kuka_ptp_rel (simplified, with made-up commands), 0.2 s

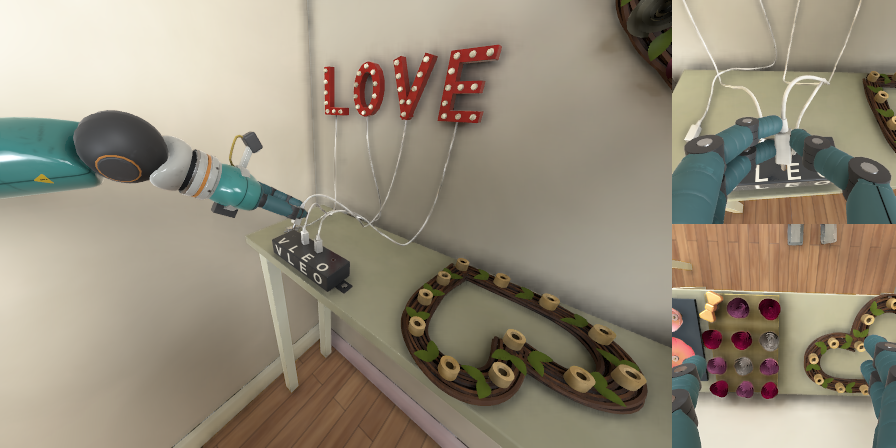R joints 79 64 -58 116 94 -96 -21, 396 -190 242, 0 0 -100, 0 100 0, 126, tips 0 -75 146, 12 74 147, -12 74 147. L joints -10 61 -2 130 -149 41 -55, 420 345 135, 81 -17 -56, -19 -98 4, 6, tips 0 12 144, 12 -9 146, -12 -12 147. Torso joints 487. Base. Head 39 29. Camera 179 57 311, 68 55 -48, 63 -78 0

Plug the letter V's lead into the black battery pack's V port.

R: PTP_REL {A1 0.04, A2 0.03, A3 0.03, A4 0.07, A5 0.02, A6 -0.02, A7 0.05}
L: PTP_REL {A1 -4.32, A2 -3.60, A3 2.33, A4 -5.67, A5 -0.19, A6 -14.11, A7 -7.53}
L: GRIP(0.0)
